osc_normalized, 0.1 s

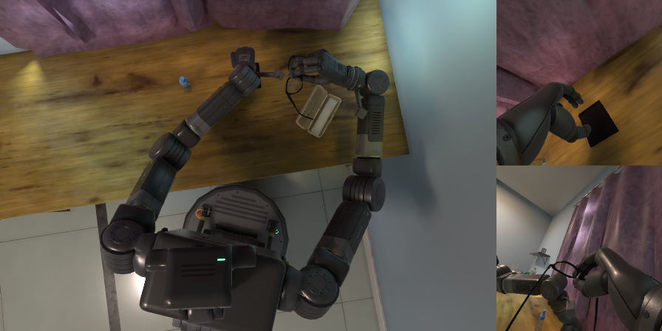R 549 -76 323, -20 91 -36, 20 40 90, 0, tips 15 42 123, 23 56 124, 6 56 124, -10 43 56, -22 42 51. L 626 70 85, 2 -1 -100, -96 -27 -1, 44, tips 15 -17 124, 23 -76 125, 6 -75 125, -10 -40 65, -22 -39 59. Base. Camera 186 -44 1313, 9 3 -100, 23 -97 -1

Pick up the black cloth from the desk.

[-0.039, 0.009, 0.047, 0.067, 0.046, 0.036, 1.00, 0.000, 0.000, 0.000, 0.000, 0.000, 0.000, 0.000, 0.000, 0.000, 0.000, 0.000, 0.000, 0.000, 0.000, 0.000, -0.002, 0.003, -0.039, -0.002, -0.001, 0.011, 0.04, -0.004, 0.015, 0.005, 0.000, -0.009, 0.004, 0.000, -0.016, 0.006, 0.000, 0.000, 0.000, 0.000, 0.000, 0.000, 0.000, 0.000, 0.000]
